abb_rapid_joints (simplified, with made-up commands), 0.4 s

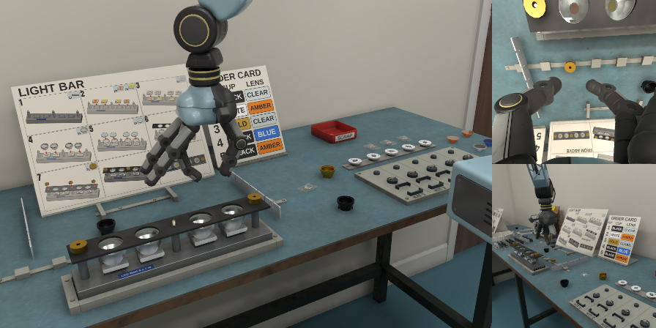R joints -24 43 23 98 -22 44 -34, 584 457 923, 0 1 -100, -4 100 1, 38, tips 0 -32 176, 30 125 157, 0 29 178, -30 124 157. Torso joints 522. Base. Camera -289 663 1308, 88 -28 -39, -32 -95 -4
MoveAbsJ [-24.2,42.6,23.3,98.1,-22.1,43.6,-34.2], v10, fine, tool0;
g_MoveTo 37.7;
Set_thumb [0.0,-31.7,175.9];
Set_index [30.3,124.8,156.9];
Set_middle [0.0,29.3,177.9];
Set_ring [-30.3,124.5,156.7];
Set_torso [522.4];
Set_base [0.0,0.0,0.0];

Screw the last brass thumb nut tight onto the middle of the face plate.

MoveAbsJ [-23.8,46.9,22.6,98.6,-25.5,39.3,-38.6], v150, fine, tool0;
g_MoveTo 37.6;
Set_thumb [0.0,-31.6,176.0];
Set_index [30.3,124.9,157.2];
Set_middle [0.0,29.7,177.9];
Set_ring [-30.3,124.4,156.8];
